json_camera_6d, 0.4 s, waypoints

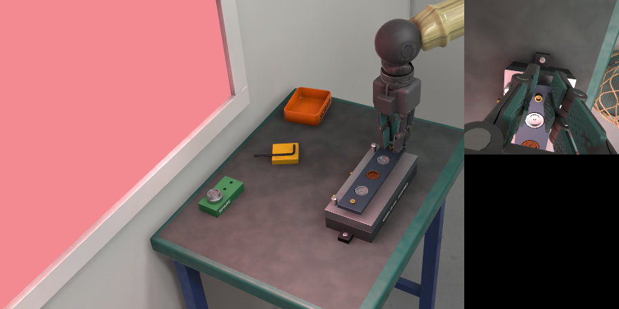R 344 -34 1345, 13 77 62, 73 35 -58, 19. Camera 1746, -13 -77 -62
{"arm": {"position": [0.344, -0.034, 1.345], "rotation": [0.665, -0.537, 0.518, 0.734, 0.345, -0.584], "gripper": 0.019}}

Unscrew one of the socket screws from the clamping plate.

{"arm": {"position": [0.349, -0.028, 1.337], "rotation": [0.991, -0.106, -0.081, 0.003, 0.627, -0.779], "gripper": 0.019}}
